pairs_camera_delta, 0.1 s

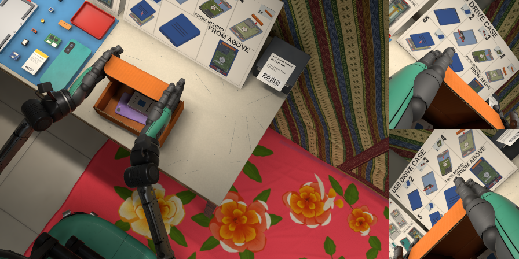R -130 -95 1109, -52 -77 38, 85 -41 34, 31, tips 55 104 74, 28 146 94, 4 154 102, -16 145 97, -40 123 85. L -176 -116 1121, 98 9 16, -2 89 -45, 29, tips 56 -104 74, 27 -143 96, 4 -153 102, -15 -147 95, -39 -122 86. Base. Camera 1237, 1 -26 -97

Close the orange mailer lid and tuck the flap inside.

R: position x=-15 y=+12 z=+8 rotation rx=+5.5 ry=+1.6 rz=-2.1 grip=-1 thumb thumb_x=+0 thumb_y=+0 thumb_z=+0 index index_x=-1 index_y=-3 index_z=+4 middle middle_x=+0 middle_y=+0 middle_z=+0 ring ring_x=-3 ring_y=-5 ring_z=+5 little little_x=-1 little_y=-3 little_z=+3 | L: position x=-3 y=+19 z=+8 rotation rx=+4.2 ry=+4.2 rz=+0.4 middle middle_x=+1 middle_y=+0 middle_z=+0 ring ring_x=-4 ring_y=+4 ring_z=+3 little little_x=-1 little_y=+3 little_z=+2 | base forward=+0 left=+0 turn_left=+0.0
